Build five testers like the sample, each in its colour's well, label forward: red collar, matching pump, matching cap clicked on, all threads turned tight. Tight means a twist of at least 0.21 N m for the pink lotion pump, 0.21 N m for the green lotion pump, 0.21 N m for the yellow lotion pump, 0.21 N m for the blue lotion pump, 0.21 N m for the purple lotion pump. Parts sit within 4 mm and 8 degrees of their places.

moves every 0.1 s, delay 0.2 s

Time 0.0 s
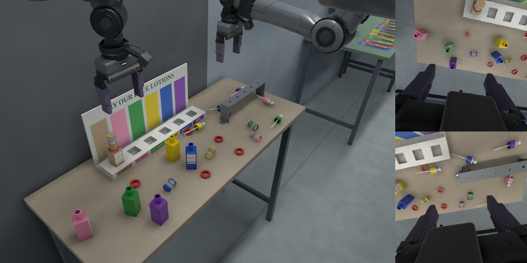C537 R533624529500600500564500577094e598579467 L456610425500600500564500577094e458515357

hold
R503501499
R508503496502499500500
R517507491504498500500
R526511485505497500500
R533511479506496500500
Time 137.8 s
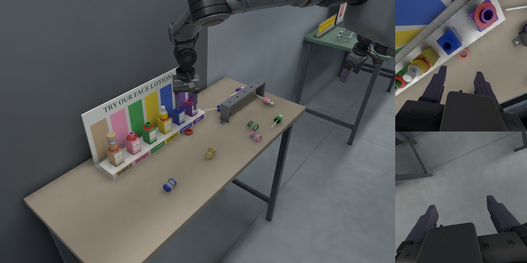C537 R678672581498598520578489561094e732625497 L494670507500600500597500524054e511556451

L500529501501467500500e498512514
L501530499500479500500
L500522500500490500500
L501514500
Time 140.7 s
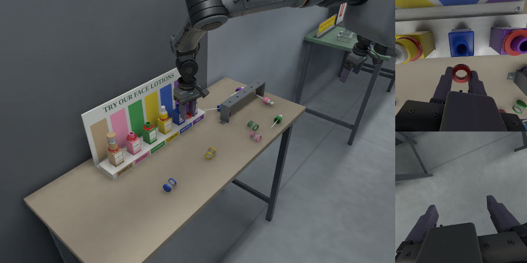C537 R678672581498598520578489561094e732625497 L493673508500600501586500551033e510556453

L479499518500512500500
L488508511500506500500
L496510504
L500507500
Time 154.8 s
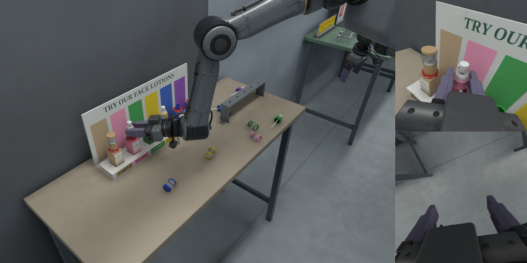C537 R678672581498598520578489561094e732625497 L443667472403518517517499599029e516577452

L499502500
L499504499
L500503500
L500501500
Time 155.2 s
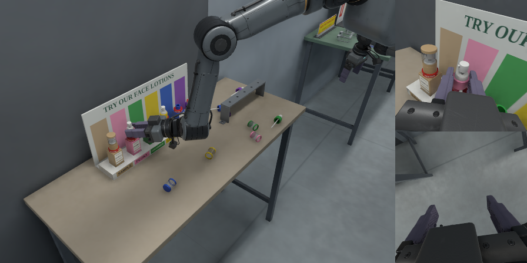C537 R678672581498598520578489561094e732625497 L443668472403518517517499599029e516578452

hold
hold
L500501500
L501501500500500500513
hold
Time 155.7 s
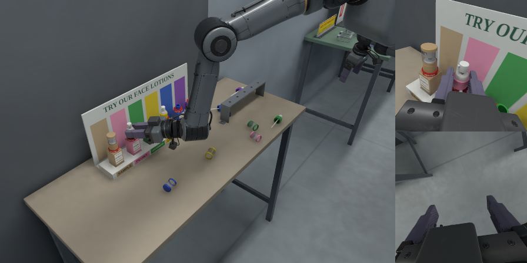C537 R678672581498598520578489561094e732625497 L443668472403518517517499599029e516578452

hold
hold
hold
hold
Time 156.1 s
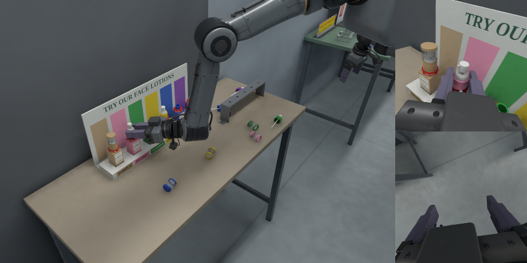C537 R678672581498598520578489561094e732625497 L443668472403518517517499599040e516578452

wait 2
L501499500501499496500
L502498500502499490500
L500498499504498480500
L499501500506496470500
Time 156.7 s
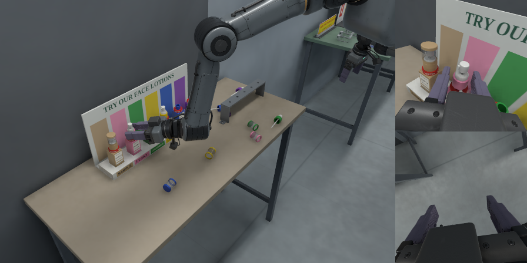C537 R678672581498598520578489561094e732625497 L444668472404522516516498599042e515573450

L499503501506494465500
L501504501505492464500
L503504499504490463500
L503503498503489461500
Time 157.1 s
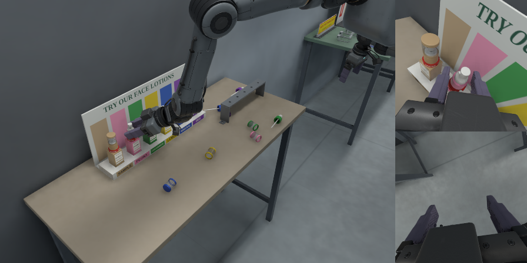C537 R678672581498598520578489561094e732625497 L443669472421560513505484599042e514552440

L502502497501487461500
L503502497499486463500
L504502499498488468500
L503501500497490473495
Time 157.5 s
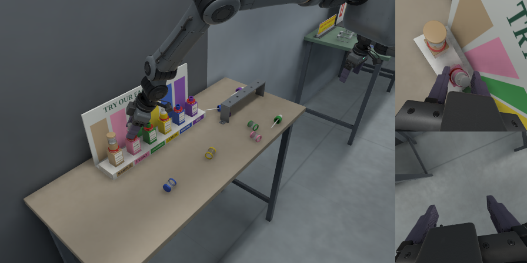C537 R678672581498598520578489561094e732625497 L444670471464593506478485596042e513551442

L502503500498493481500
L501505501499496489474
L500505500498498495500
hold
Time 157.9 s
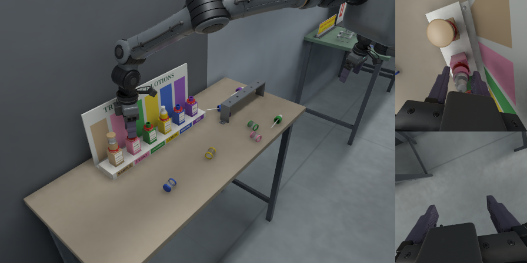C537 R678672581498598520578489561094e732625497 L445670471498600501462498592042e510563458

hold
L500500499
hold
hold
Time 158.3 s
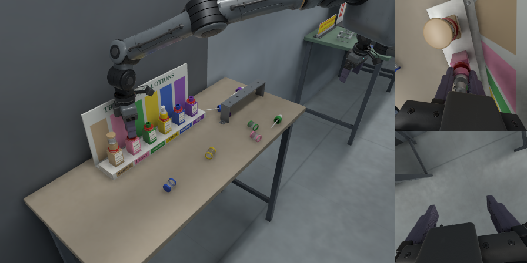C537 R678672581498598520578489561094e732625497 L445671472500600500461500592029e510565460

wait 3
L500501499
hold
hold
L500501499500516500500e499495500
L500501499500533500500
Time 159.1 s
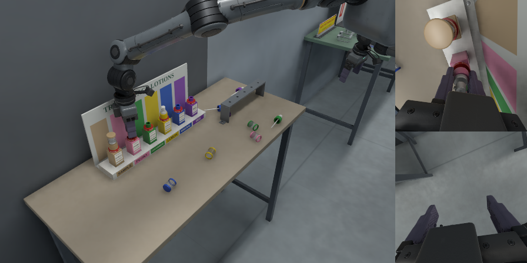C537 R678672581498598520578489561094e732625497 L445671471500600500461500592029e510565460

L500501499499545500500
L500501499499552501500
L500501499500556501500
L500501499500557500500
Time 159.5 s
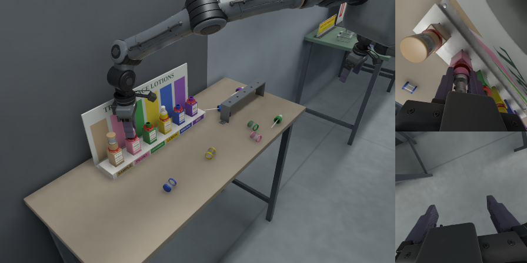C537 R678672581498598520578489561094e732625497 L445671471500600500523500597029e510563460

L499501499499557500500
L500501500499556501500
L500501499500557501500
L499501499500557500500
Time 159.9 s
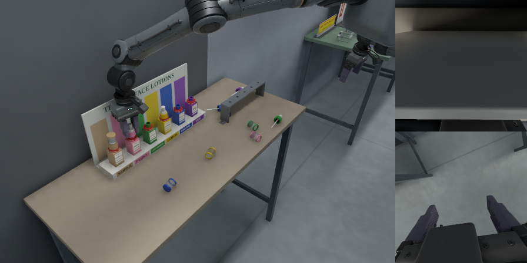C537 R678672581498598520578489561094e732625497 L445671471500600500589500546029e510562460

L499501500500556500500
L500501500500557501500e499493500
L500501500500557501500
L500501500500556501500
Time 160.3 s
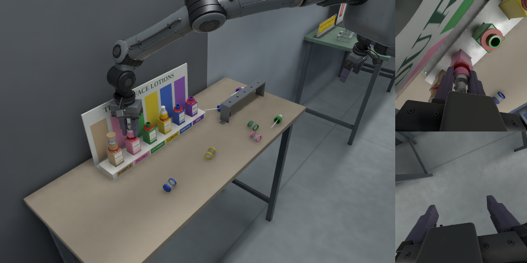C537 R678672581498598520578489561094e732625497 L445671471501600500593500462029e509560461

L500501500500557501500
L500501499500553500510e500502500
L500501500500533500508
hold
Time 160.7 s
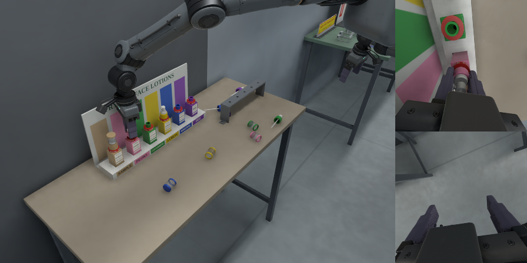C537 R678672581498598520578489561094e732625497 L445671471500600500534500406029e509559461

hold
L499500500500497500500
L499499500500485500500
L500500500500470500500
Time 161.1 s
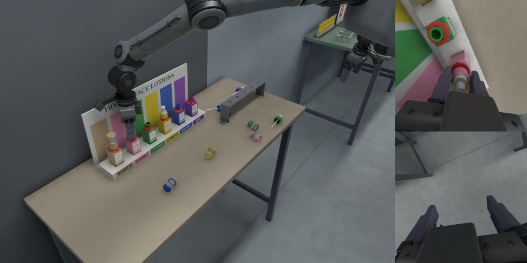C537 R678672581498598520578489561094e732625497 L445672471500600500526500403037e509560461

L500500500500456500500
L500500500500448500500
L500500500500445500500
L500500500500444500500
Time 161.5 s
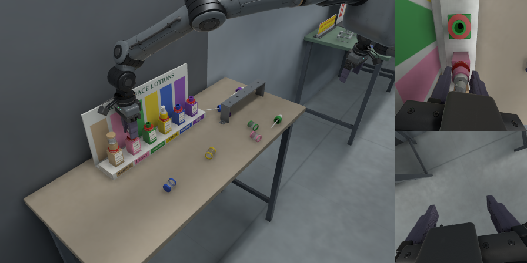C537 R678672581498598520578489561094e732625497 L445671471500600500576500435037e510561461

L500500500500444500500
L501500500500444500500
L500500500500444500500
L500500499500444500500
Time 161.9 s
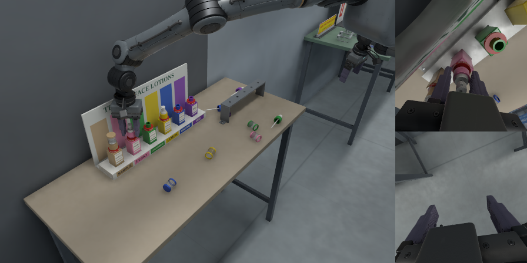C537 R678672581498598520578489561094e732625497 L445671471500600500599500515037e510563460

L500500500500444500500
L500500500500444500500
L500500501500444499500
L500500500500444500500e499502502
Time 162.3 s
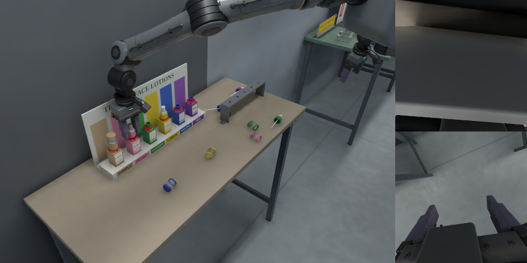C537 R678672581498598520578489561094e732625497 L445671471500600500554500584037e510565460

L501500500500444500500
L500500499500448500480
L500501500500468500500
L500500501500489500500
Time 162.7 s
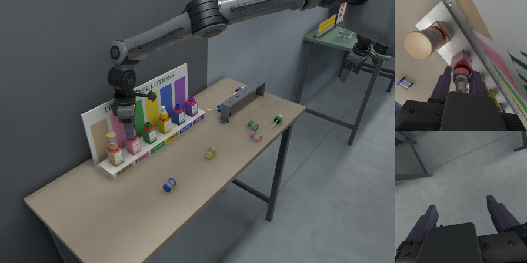C537 R678672581498598520578489561094e732625497 L445671471500600500474500596037e511566460

hold
hold
hold
L500500500500503500500
L500500500500516500500
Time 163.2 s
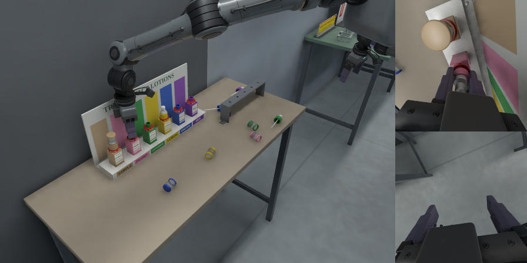C537 R678672581498598520578489561094e732625497 L445672471500600500464500593029e511567461

L500500500500531500500
L500500499500543500500
L500500499500551500500
L500500499500555500500
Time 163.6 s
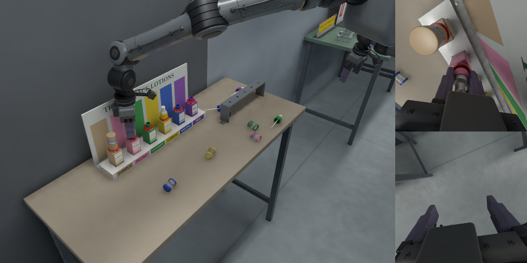C537 R678672581498598520578489561094e732625497 L445672471500600500497500600029e510566460

L500500499500556500500
L500500499499556500500
L500500499499556500500
L500500499499556500500
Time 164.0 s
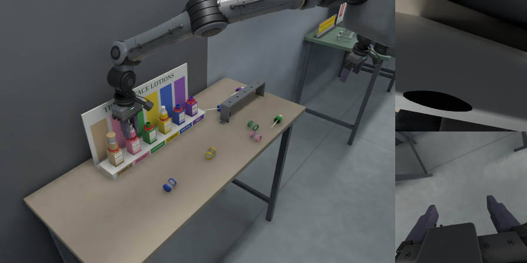C537 R678672581498598520578489561094e732625497 L445672471500600501572499570029e510564460

L500500500500556500500e499492501
L500500499500556500500
L500500499500556500500
L500500499499556500500
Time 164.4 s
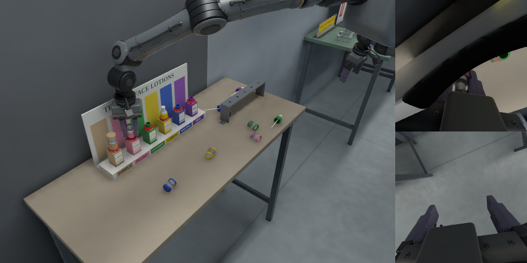C537 R678672581498598520578489561094e732625497 L445672471500600501600500492029e510562461

L500500500499556501500
L500500499499556501500
L500500499500552500510
L500500499499533500508
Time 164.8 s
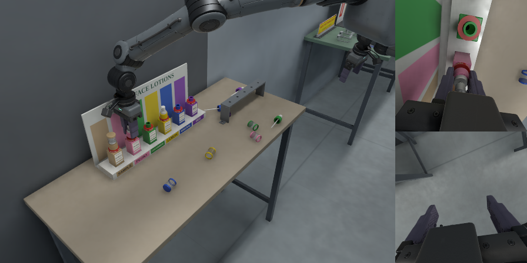C537 R678672581498598520578489561094e732625497 L445672471500600500560500420029e509561461

hold
hold
L500500500500497500500
L500500501500485500500
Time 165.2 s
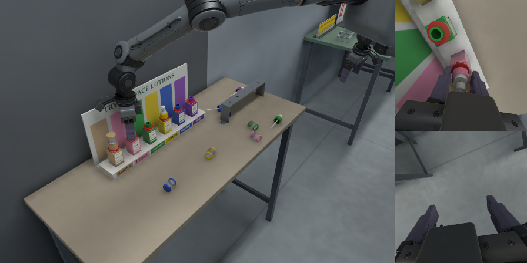C537 R678672581498598520578489561094e732625497 L445672471500600500524500403039e509560461

L500500500500470500500
L500500500500456500500
L500500500500448500500
L500500500500445500500
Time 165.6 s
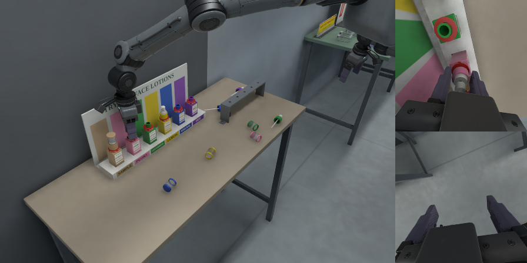C537 R678672581498598520578489561094e732625497 L445672471500600500553500415037e510561461

L500500500500444500500
L500500500500444500500
L500500500500444500500e500501500
L500500500500444500500
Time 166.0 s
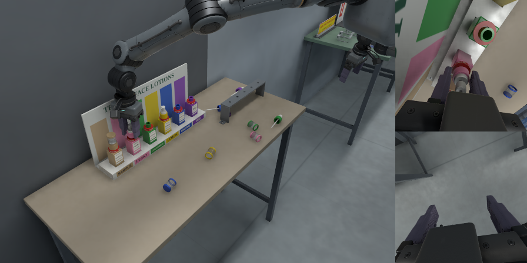C537 R678672581498598520578489561094e732625497 L445672471500600500599500483037e510563461

L500500501500444500500
L500500500500444500500
L500500500500444500500
L500500499500444500500
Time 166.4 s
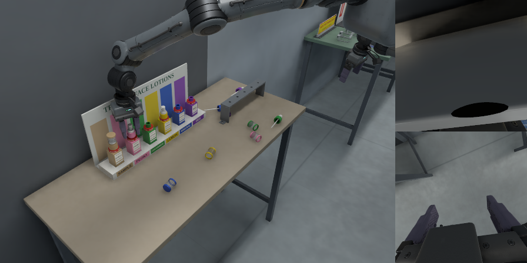C537 R678672581498598520578489561094e732625497 L445672471500600500577500563037e510564461

L500500500500444500500
L500500500500444500500
L500500500500448500480e501501500
L500500500500468500500
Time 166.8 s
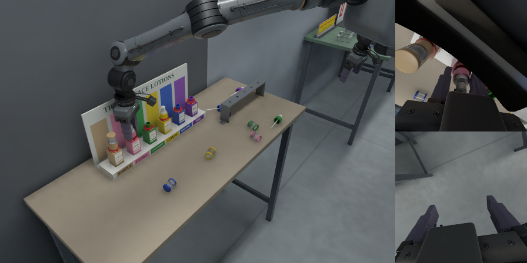C537 R678672581498598520578489561094e732625497 L445672471500600500503500600037e511567461

hold
hold
L501500500500500500500
hold
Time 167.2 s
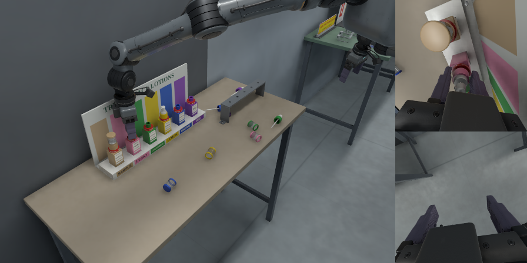C537 R678672581498598520578489561094e732625497 L445672471500600500465500594030e511567461

hold
L500500499
hold
hold
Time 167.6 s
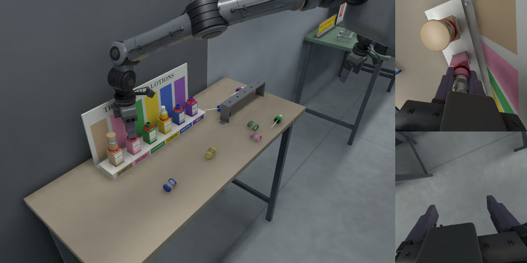C537 R678672581498598520578489561094e732625497 L445672471500600500464500593029e511567460

L500500500500516500500
L500500500500532500500
L500500500500544500500
L500500500500552500500
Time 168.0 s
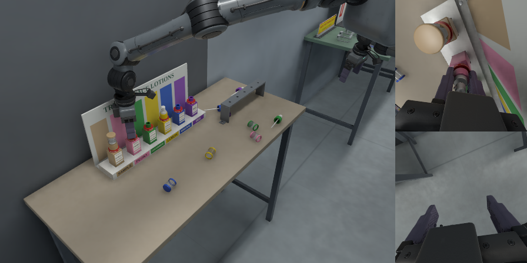C537 R678672581498598520578489561094e732625497 L445672471500600500488500599029e511566460

L500500499500555500500
L501500499499556500500
L501500499499556500500
L500500499499556500500
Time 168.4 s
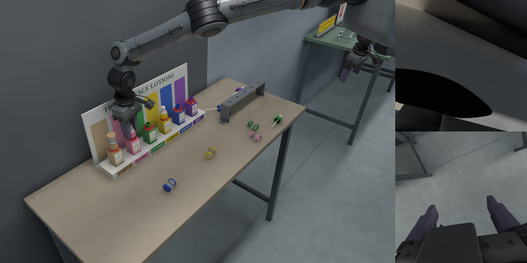C537 R678672581498598520578489561094e732625497 L445672471500600500564500577029e510565460

L500501499500556500500
L500501499500556500500
L500501500500556500500
L500501500499556500500e500493503
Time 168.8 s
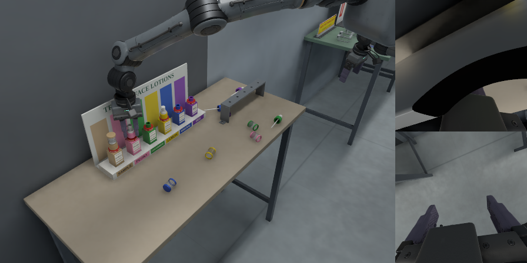C537 R678672581498598520578489561094e732625497 L445672471500600501600500503029e510563460

L500501500499556501500
L500501499500556500500
L500501499500556500500
L500501499500552500510
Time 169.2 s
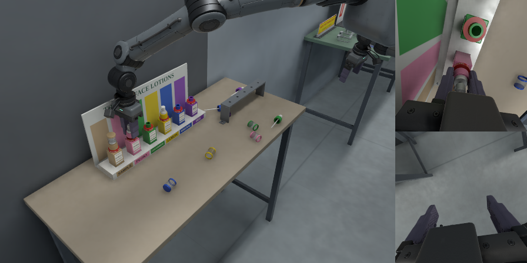C537 R678672581498598520578489561094e732625497 L445672471500600500568500427029e509561461

L500501499499532500508
L501500499499511500500
hold
L500500501500498500500
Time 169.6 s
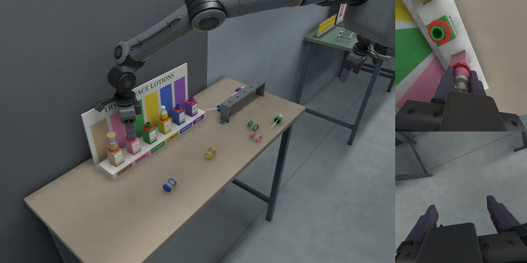C537 R678672581498598520578489561094e732625497 L445672471500600500524500403039e509560461

L499500501500485500500
L500500501500469500500
L500500500500456500500
L500500499500448500500
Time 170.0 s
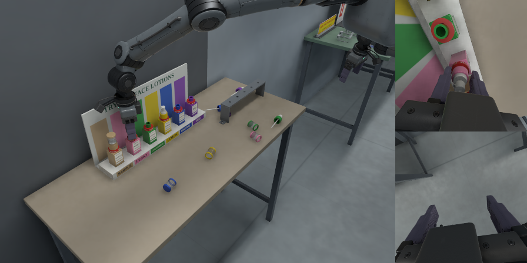C537 R678672581498598520578489561094e732625497 L445672471500600500546500411037e509561461

L500500500500445500500
L500500500500444500500
L500500500500444500500
L500500500500444500500
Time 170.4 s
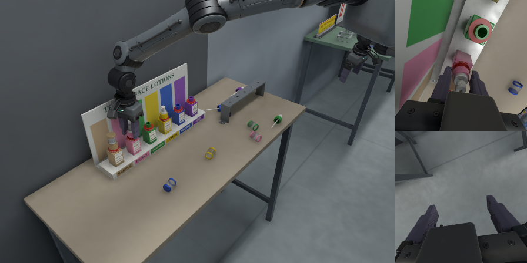C537 R678672581498598520578489561094e732625497 L445672471500600500596500473037e510563460

L500500500500444500500
L500500500500444500500e499502501
L500500500500444500500
L500500501500444500500
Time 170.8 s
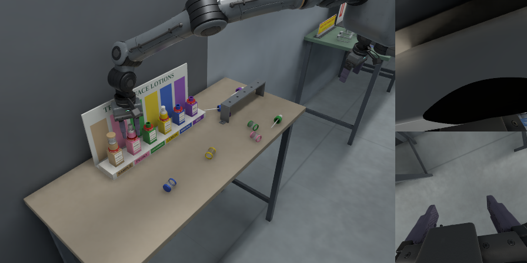C537 R678672581498598520578489561094e732625497 L445672471500600500584500555037e510564460

L500501500500445500500
L500500500500444500500
L500500500500444500500
L500500499500448500480
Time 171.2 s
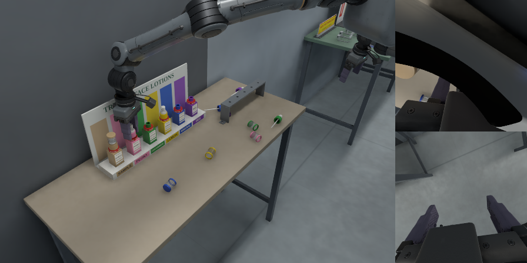C537 R678672581498598520578489561094e732625497 L445672471500600500514500599037e511566461

L501500500500468500500e500500499
L500500500500489500500
hold
L500500500
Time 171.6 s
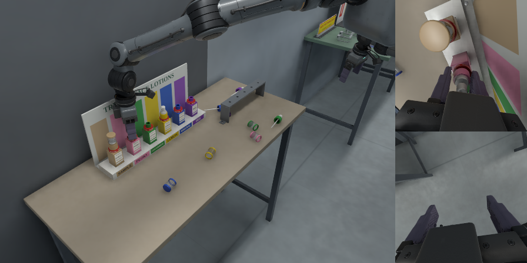C537 R678672581498598520578489561094e732625497 L445672471500600500464500593037e511567461

hold
L500500500500503500500
L500500500500515500500
L500500500500530500500
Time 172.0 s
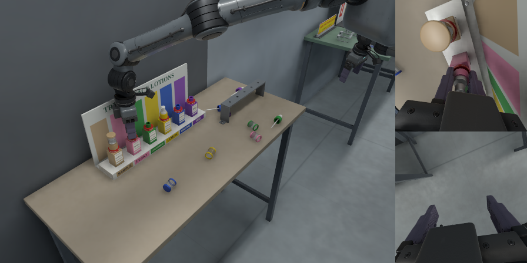C537 R678672581498598520578489561094e732625497 L445672471500600500466500594029e511567461

L500500500500544500500
L501500500500552499500
L501500499500555499500
L501500499500556500500
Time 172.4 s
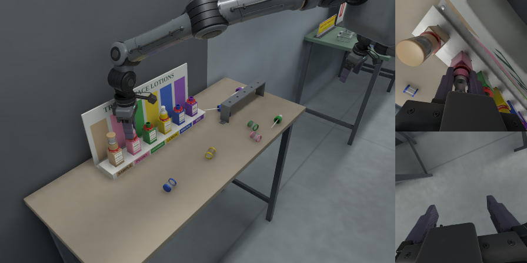C537 R678672581498598520578489561094e732625497 L445672471500600500526500597029e510566461

L501501499500556500500
L501501499499556500500
L501501499499556500500e498494502
L501501499499556500500
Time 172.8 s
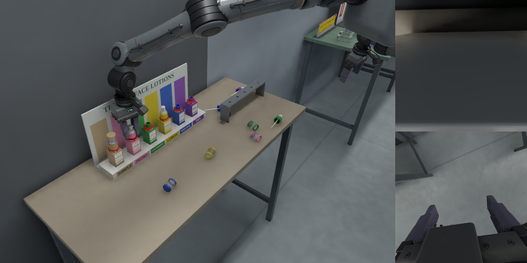C537 R678672581498598520578489561094e732625497 L445672471500600501590500544029e510564460

L500501499499556500500
L500501499499556500500
L500501499499556500500
L500501499500556500500
